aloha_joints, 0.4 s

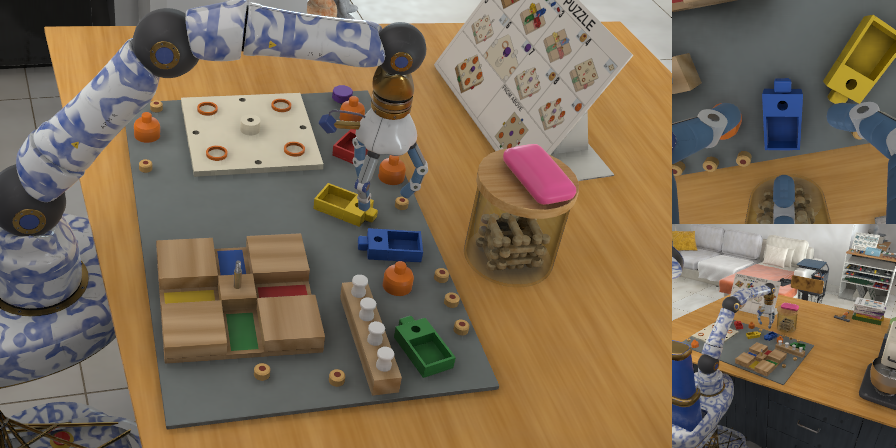R joints 4 33 -16 62 9 87 -60, 582 -115 137, -1 1 -100, 74 68 0, 72, tips 0 -44 146, 38 22 146, -38 22 147. Torso joints 432. Base. Camera 16 -1305 1152, 30 71 -64, 94 -32 9
[0.062, 0.577, -0.281, 1.082, 0.160, 1.510, -1.053, 0.51, 0.000, -0.044, 0.146, 0.038, 0.022, 0.146, -0.038, 0.022, 0.147, 0.432, 0.000, 0.000, 0.000]

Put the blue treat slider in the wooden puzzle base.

[0.058, 0.584, -0.276, 1.158, 0.160, 1.428, -1.058, 0.51, 0.000, -0.044, 0.146, 0.038, 0.022, 0.147, -0.038, 0.022, 0.147, 0.432, 0.000, 0.000, 0.000]
